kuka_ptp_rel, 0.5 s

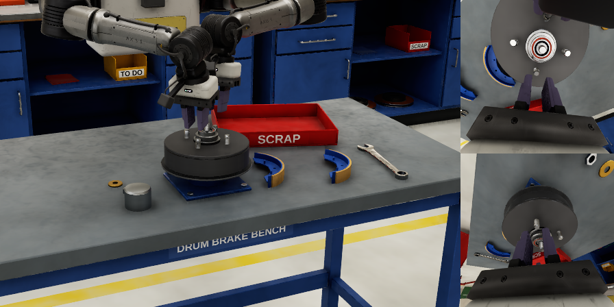R joints 95 16 -102 60 110 -84 -92, 641 -84 171, -13 12 -98, -71 -70 1, 21. L joints 94 17 -96 89 89 -77 27, 559 -2 173, 12 -12 -99, -71 -71 0, 21. Torso joints 311. Base. Camera 2049 -641 682, -85 39 -36, 41 91 1

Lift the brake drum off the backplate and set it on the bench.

R: PTP_REL {A1 -0.68, A2 -0.02, A3 -0.01, A4 -0.02, A5 -0.46, A6 0.50, A7 -0.02}
L: PTP_REL {A1 -0.72, A2 -0.10, A3 -0.29, A4 -0.06, A5 -0.70, A6 0.52, A7 0.14}
